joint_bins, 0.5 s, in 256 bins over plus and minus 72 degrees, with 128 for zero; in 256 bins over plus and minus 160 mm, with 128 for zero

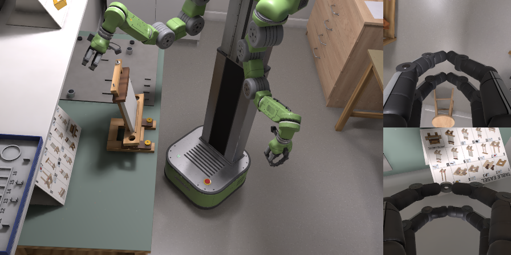R joints 4 6 68 62 132 128 83, 646 -249 387, 57 -8 -82, 59 73 33, 12, tips 19 -15 131, 18 14 131, -18 6 130, -18 -6 130. L joints 62 -27 63 79 116 153 25, 239 502 150, 0 0 -100, -88 47 0, 0, tips 19 5 146, 18 -7 146, -18 -7 146, -18 6 146. Torso joints 785. Base. Camera 1347 919 1579, -51 -41 -76, -71 70 10

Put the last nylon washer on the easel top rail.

110 171 122 81 119 149 98 0 128 128 128 128 129 128 128 128 128 128 128 128 128 128 128 128 128 128 128 0 128 128 128 128 128 128 128 128 128 128 128 128 128 128 128 128
